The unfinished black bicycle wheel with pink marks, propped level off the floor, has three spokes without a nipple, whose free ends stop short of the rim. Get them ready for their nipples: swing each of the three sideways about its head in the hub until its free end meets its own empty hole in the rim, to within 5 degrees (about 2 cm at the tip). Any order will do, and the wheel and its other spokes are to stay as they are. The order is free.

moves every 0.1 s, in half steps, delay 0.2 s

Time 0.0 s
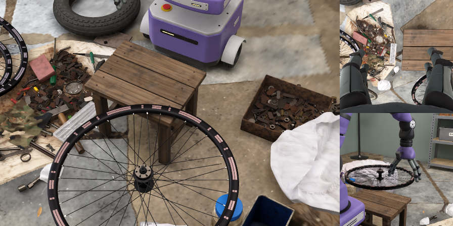C550 R445779609500600500589500454126t518426647i518574647m482574647r482426647e496663647

hold
R504504484498498500500t500506500i500494500m500494500r500506500
R510508459496492500500t500512500i500489500m500489500r500511500
R517514433494488499500t500511500i500489500m500489500r500511500
R522520414490484499500t500509499i500490499m500490499r500510499
R523524404488482499500t500506500i500489500m500489500r500511500
R524524402488482499500t500505500i500489500m500489500r500511500
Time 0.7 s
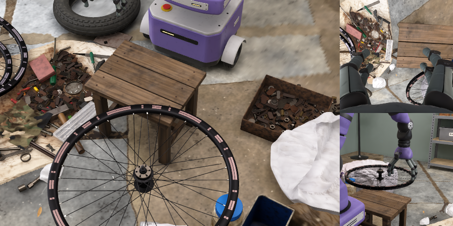C550 R449783592501600494593497464102t518441647i518559647m482559647r482441647e493665641

R524524402488482501500t500505500i500488500m500488500r500512500
R524526402488482501500t500507500i500489500m500489500r500511500
R524526402490482499500t500508500i500496500m500496500r500504500
R524526402490482499500t500508500i500496500m500496500r500504500
R524526402488482499500t500505500i500499500m500499500r500501500
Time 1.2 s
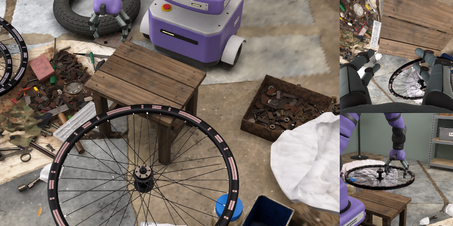C550 R456790564503599485598494481078t518451647i518545647m482545647r482455647e486672628

R523526404488482499500t500504500i500487499m500487499r500513499
R524528402488482501500t500499500i500499500m500499500r500501500
R524528400488482501500t500500499i500499500m500499500r500501500
R524528402488482499500t500503500i500505500m500505500r500495500
R523528404488482499500
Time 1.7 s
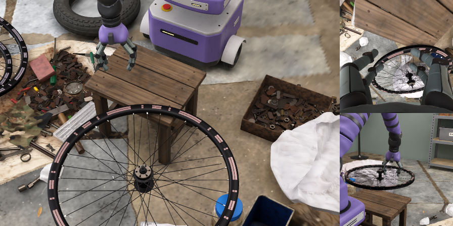C550 R462797539507597477600492497070t518454647i518540647m482540647r482460647e481684614

R524530402488482499500i500502500m500502500r500498500
R524530402488482499500
R524530402488482501500e497568445
R524530402488482501500e503572444
R524532402488482499500e501582446
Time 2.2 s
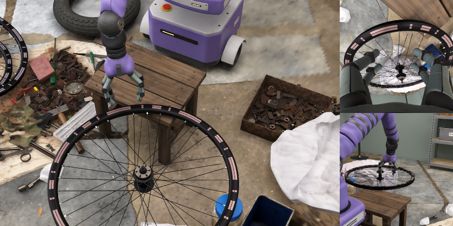C550 R468805511513594469598492516069t518458647i518542647m482542647r482458647e477701598

R522532402488482499500e503592448
R520530414488484499500e508588455
R515524429490488501500
R510514455494492501500
R506504482
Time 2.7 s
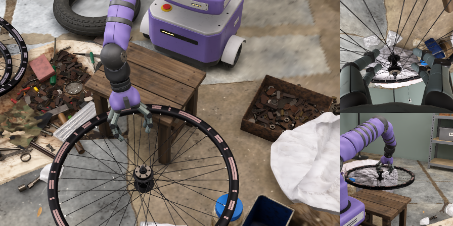C550 R475814485519591462594494533069t518458647i518542647m482542647r482458647e480725585

R498498498498500500500
hold
hold
R500498500
hold
R500498498
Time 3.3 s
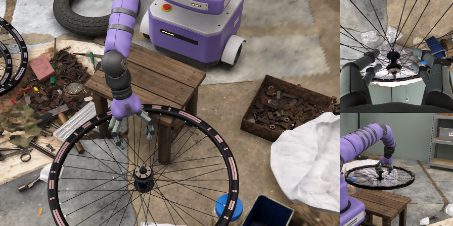C550 R475814484519590462594494534069t518458647i518542647m482542647r482458647e480728584

hold
R500498500
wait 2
R496524496
R493550493
R496562496
R498554496
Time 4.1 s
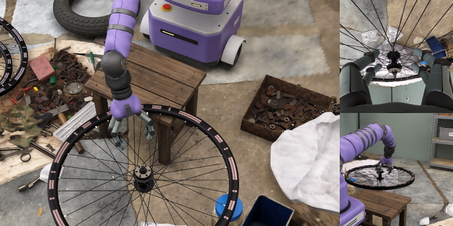C550 R474820483520590462594494534069t518458647i518542647m482542647r482458647e480733582

R498546498500500500500
R498534498
R498522498
R500514500
R500506500
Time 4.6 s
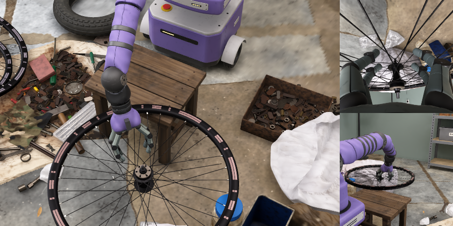C550 R474831482520590462594494534069t518458647i518542647m482542647r482458647e481743581

hold
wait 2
Rt500505500i500495500m500495500r500505500
hold
Rt500505500i500495500m500495500r500505500
Rt500501500i500495500m500495500r500505500
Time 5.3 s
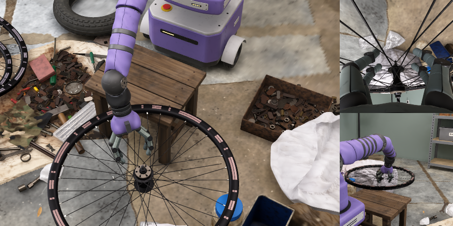C550 R474832482520590462594494534062t518461647i518539647m482539647r482461647e481744581

Ri500495500m500495500r500505500
Ri500495500m500495500r500505500
Ri500495500m500495500r500505500
Ri500495500m500495500r500505500
Ri500495500m500495500r500505500
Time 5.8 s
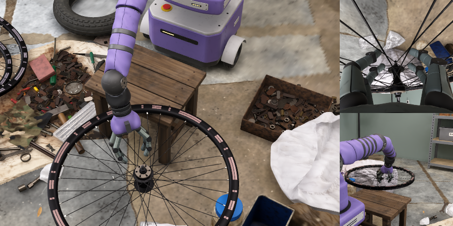C550 R474832482520590462594494534055t518462647i518532647m482532647r482468647e481744581

Ri500495500m500495500r500505500
Ri500495500m500495500r500505500
Ri500499500m500495500r500505500
Rm500495500r500505500
Rm500495500r500505500
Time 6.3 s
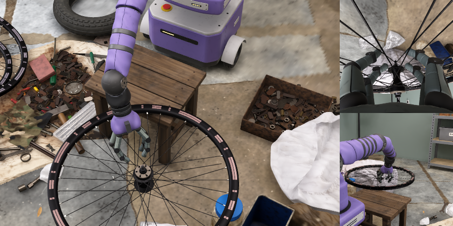C550 R474832482520590462594494534050t518462647i518527647m482525647r482475647e481744581

Rm500495500r500505500
Rm500495500r500505500
Rm500495500r500505500
Rm500495500r500505500
Rm500495500r500505500
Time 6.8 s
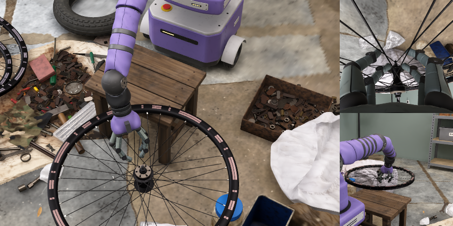C550 R474832482520590462594494534051t518462647i518528647m482518647r482482647e481744581

Rm500495500r500505500
Rm500495500r500505500
Rm500495500r500505500
Rm500495500r500505500
Rm500494500r500506500
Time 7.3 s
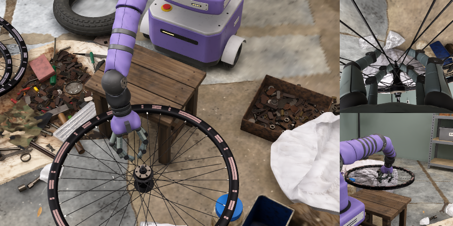C550 R474832482520590462594494534051t518462647i518528647m482511647r482489647e481744581

Rt500502500i500496499m500497499r500503499
Rt500506499i500491498m500493496r500507496
Rt500508498i500489497m500492495r500508495
Rm500492496r500508496
Rt500507499i500490498
Rt500509499i500488497m500490496r500510496
Rt500510499i500486496m500488495r500512495
Rt500512498i500484495m500486493r500514493
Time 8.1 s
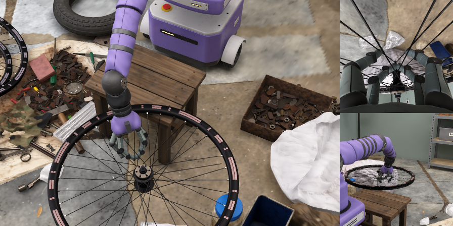C550 R474832482520590462594494534047t518463646i518526647m482506646r482494646e481744581

Rt500513497i500483494m500485492r500515492
R498498502t500514497i500483495m500483491r500517491
R498498502500498500500t500515497m500482491r500518491
R498498500t500516497m500481491r500519491
R498498500500498500500
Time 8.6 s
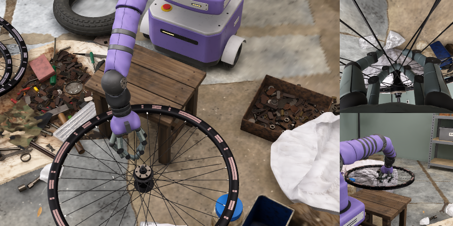C550 R473833482520590462594494535035t518467646i518517645m482505645r482495645e480744581

R498498500t501515496i500488496m500479490r500521490
R498496500502498500500
R498496500t501514496i500487496m500478489r500522489
R498498502
R498498502500498498500m500477488r500523488
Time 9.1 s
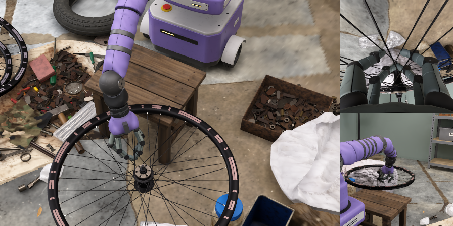C550 R472832482520590462593494537027t519472646i518514644m482505647r482495647e481747580

R498498502t500513496
R496498500500498500500
R496498500i500489496m500476488r500524488
Rt500511497
R496498502t500511497m500475488
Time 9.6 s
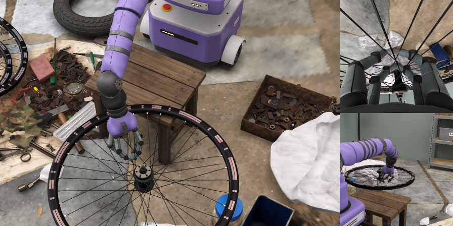C550 R471833481522590463592494539021t518475645i518512644m482505647r482495647e480749580

R496498500500498500500i500489497m500475487r500525487
R496498500t500511497
Ri500488496
Ri500487495
Rt500511496
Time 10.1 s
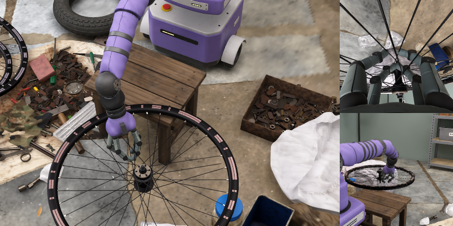C550 R471833481522590463592494540018t518477645i518511645m482505648r482495648e480751580

Rt500507498i500494498m500480491r500520491
Rt500503499i500499500m500486494r500515494
hold
Rm500485493
R502494500502502500500t500503499m500488495r500512495
R512480497502514500500t500501500i500499500m500496499r500504499
R523464494500526500500t500499500i500501500m500501500r500499500
R523460494500528500500i500502500
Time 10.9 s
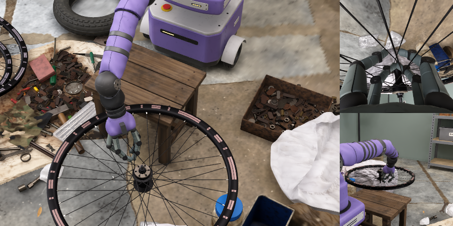C550 R471831481520590462593494535019t518477646i518511645m482506649r482494649e481747580

R517466496500526500500t500493500i500508500m500506498r500493498
R517462496498524500500t500488501i500513501m500515496r500484497
R518460498498524500500t500484501i500518501m500526494r500474494
R526470503502526500500t500482501i500519501m500527498r500474498
R536470505502530500500t500484500i500519501m500521500r500479500
